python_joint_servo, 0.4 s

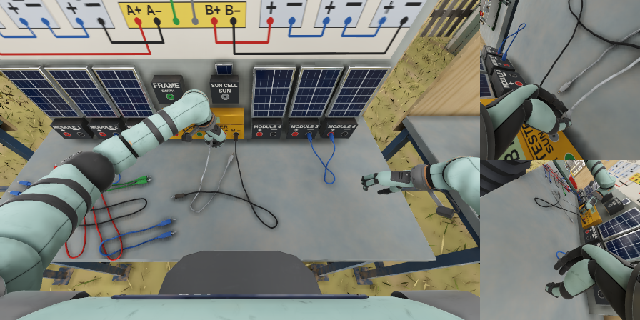R joints -9 62 2 104 111 -74 -46, 344 -410 88, 13 -6 -99, 42 91 0, 26, tips 13 20 105, 18 59 105, 4 59 105. L joints 53 26 -49 73 82 -88 -26, 533 101 81, 26 40 -88, 0 91 41, 8, tips 13 -29 104, 18 -49 106, 3 -49 105. Torso joints 391. Base. Head 0 54. Camera 74 -3 632, 57 0 -82, 0 -100 0
right.servo_j([-0.163, 1.083, 0.027, 1.810, 1.941, -1.293, -0.804])
right.gripper.move(0.026)
right.move_thumb(0.013, 0.020, 0.105)
right.move_index(0.018, 0.059, 0.105)
right.move_middle(0.004, 0.059, 0.105)
left.servo_j([0.929, 0.454, -0.862, 1.274, 1.429, -1.535, -0.454])
left.gripper.move(0.008)
left.move_thumb(0.013, -0.029, 0.104)
left.move_index(0.018, -0.049, 0.106)
left.move_middle(0.003, -0.049, 0.105)
torso.move(0.391)
base.move(0.000, 0.000, 0.000)
head.move(-0.001, 0.944)

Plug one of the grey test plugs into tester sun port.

right.servo_j([-0.163, 1.082, 0.027, 1.808, 1.942, -1.293, -0.805])
right.move_thumb(0.013, 0.020, 0.104)
right.move_middle(0.005, 0.059, 0.105)
left.servo_j([0.931, 0.452, -0.860, 1.266, 1.429, -1.531, -0.464])
left.gripper.move(0.000)
left.move_thumb(0.015, -0.042, 0.100)
left.move_index(0.017, -0.039, 0.102)
left.move_middle(0.003, -0.045, 0.104)
